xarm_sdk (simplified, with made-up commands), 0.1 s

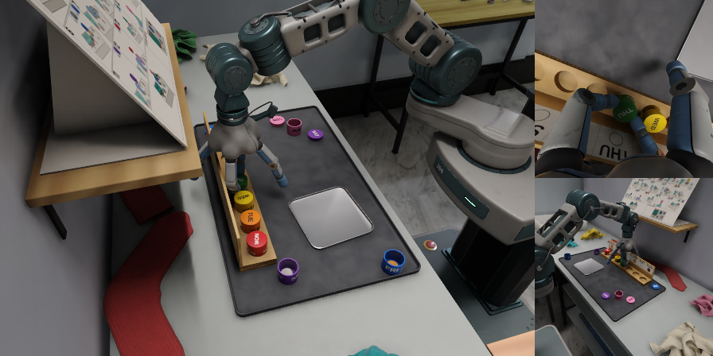R 635 -98 56, 0 0 -100, 40 92 0, 32, tips 0 -24 156, 98 0 156, 0 27 156, -97 0 155. Base. Camera 746 526 650, -20 -70 -69, -96 28 -1
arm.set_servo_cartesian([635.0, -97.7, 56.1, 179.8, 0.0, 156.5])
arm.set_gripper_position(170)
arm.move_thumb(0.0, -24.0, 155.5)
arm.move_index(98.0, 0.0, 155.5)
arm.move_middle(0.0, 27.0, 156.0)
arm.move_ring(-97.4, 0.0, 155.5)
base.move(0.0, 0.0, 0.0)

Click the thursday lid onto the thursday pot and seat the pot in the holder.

arm.set_servo_cartesian([635.0, -97.7, 56.5, 179.8, 0.0, 156.3])
arm.set_gripper_position(95)
arm.move_thumb(0.0, -18.0, 153.0)
arm.move_index(98.3, 0.0, 155.4)
arm.move_middle(0.0, 18.0, 152.0)
arm.move_ring(-97.5, 0.0, 155.4)
